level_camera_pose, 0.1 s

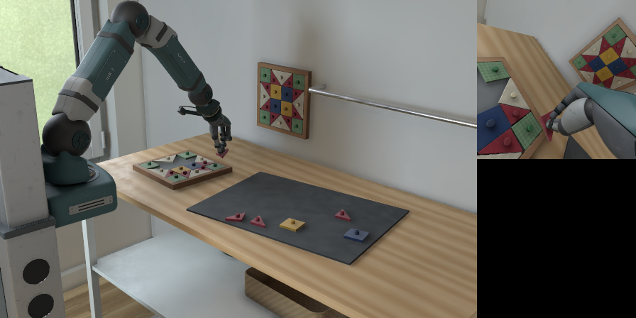R -57 630 1845, 5 100 -4, 54 1 84, 0, tips 15 38 125, 16 56 126, 7 44 69. Base. Camera 710, 0 34 94, 100 0 0
R486658711505600496554501584000t500500500i500500500m500500500 B500500500

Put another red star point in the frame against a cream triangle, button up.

R471658720507600495542501591000t501505499i501497499
